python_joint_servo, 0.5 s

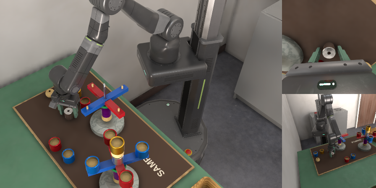R joints -29 58 80 0 42 -31, 566 207 35, 0 0 -100, 87 -50 0, 57. Torso joints 489. Base. Camera 516 1183 1147, -19 -66 -73, -97 26 2
arm.servo_j([-0.506, 1.011, 1.398, 0.003, 0.733, -0.541])
arm.gripper.move(0.057)
torso.move(0.489)
base.move(0.000, 0.000, 0.000)

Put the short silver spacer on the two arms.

arm.servo_j([-0.509, 1.009, 1.403, -0.007, 0.726, -0.530])
arm.gripper.move(0.029)
